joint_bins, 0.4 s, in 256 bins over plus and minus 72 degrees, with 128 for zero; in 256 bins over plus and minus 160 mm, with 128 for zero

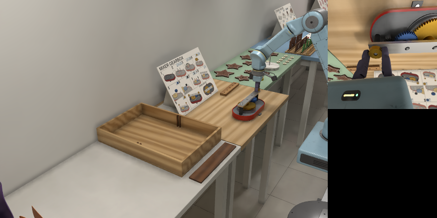R joints 10 24 6 113 -17 51 -27, 507 -46 954, 0 0 -100, -18 98 0, 29. Torso joints 489. Base. Camera -121 1568 1702, 56 -70 -46, -79 -61 -4

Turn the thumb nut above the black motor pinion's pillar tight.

112 130 107 124 141 130 200 70 128 128 128 128
